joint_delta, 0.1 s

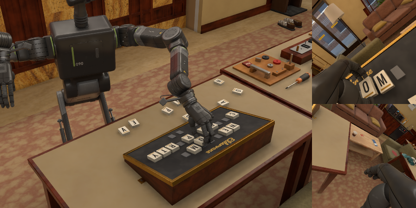R joints 125 88 -81 132 -94 93 -130, 367 -360 216, -1 0 -100, 99 -15 -1, 96, tips 15 -12 123, 21 106 124, 4 106 125, -13 107 122, -28 104 102. L joints 113 26 -121 57 68 -46 64, 770 281 116, 24 9 -97, -93 -28 -25, 40, tips 15 -17 124, 24 -72 125, 6 -72 126, -10 -42 56, -22 -42 51. Torso joints 205. Base. Camera 1721 -274 996, -78 30 -55, 36 93 0

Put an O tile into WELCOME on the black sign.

L498500500499498501502485t502476494i499511497m500512497r500500501l500500500 B500500500
